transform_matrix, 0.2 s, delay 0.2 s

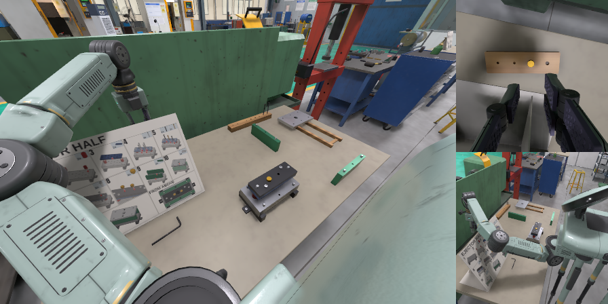R 813 -65 173, -1 -1 -100, 17 -99 1, 29. Base. Camera 224 -47 504, 61 -42 -67, -57 -82 0
matrix: 0.985 0.170 -0.006 0.813 0.170 -0.985 -0.007 -0.065 -0.007 0.006 -1.000 0.173; gripper: 0.029
base: 0.000 0.000 0.000

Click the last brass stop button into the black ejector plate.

matrix: 0.986 0.169 -0.002 0.815 0.169 -0.986 -0.003 -0.063 -0.003 0.002 -1.000 0.114
